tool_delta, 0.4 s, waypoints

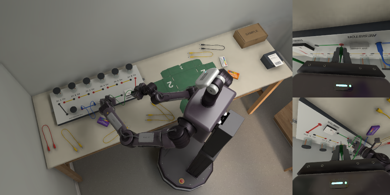R -97 1569 835, -59 77 25, -39 0 -92, 10. L -285 1692 853, -8 76 64, -99 0 -12, 11. Base. Camera 2612, 0 89 45, 100 0 0

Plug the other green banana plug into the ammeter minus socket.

R500500500500500500490 L505500506500500500489 B500500500
